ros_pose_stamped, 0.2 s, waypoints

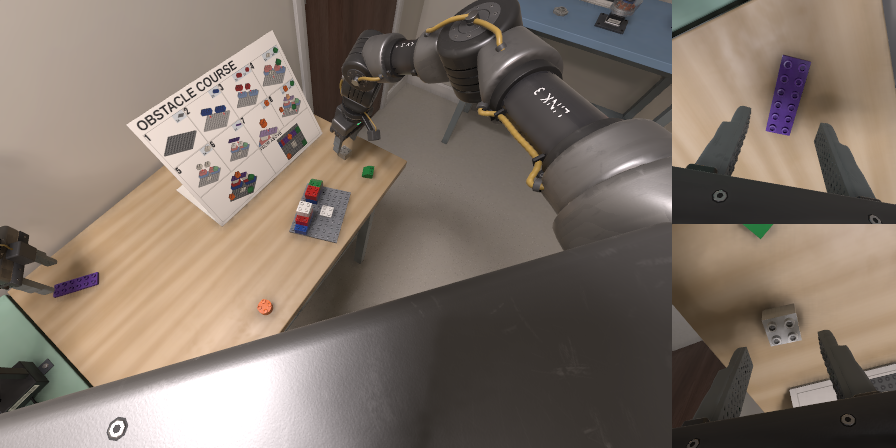R 689 -207 55, 18 10 -98, -52 86 0, 58. L 471 523 83, 0 0 -100, 100 7 0, 56. Camera 112 -17 685, 46 -13 -88, -27 -96 0
right_pose: {position: {x: 0.6889, y: -0.2070, z: 0.0555}, orientation: {x: -0.267, y: 0.958, z: 0.027, w: 0.100}}
right_gripper: {position: 0.0578}
left_pose: {position: {x: 0.4708, y: 0.5233, z: 0.0835}, orientation: {x: 0.681, y: 0.733, z: -0.002, w: 0.001}}
left_gripper: {position: 0.0563}

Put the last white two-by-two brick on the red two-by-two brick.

right_pose: {position: {x: 0.6873, y: -0.2087, z: 0.0230}, orientation: {x: -0.267, y: 0.958, z: 0.027, w: 0.100}}
left_pose: {position: {x: 0.4711, y: 0.5230, z: 0.0833}, orientation: {x: 0.676, y: 0.737, z: -0.003, w: 0.003}}
